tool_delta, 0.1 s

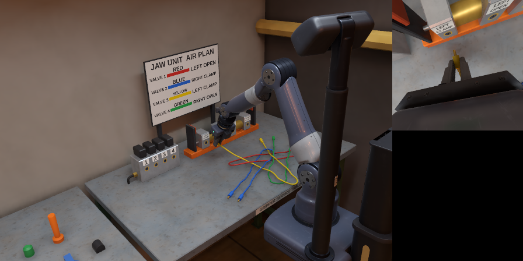R 46 783 1477, -26 90 35, 80 0 60, 14. Base. Camera 868, -3 43 90, 100 7 0

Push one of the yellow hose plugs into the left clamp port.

R504487516502501497486 B500500500
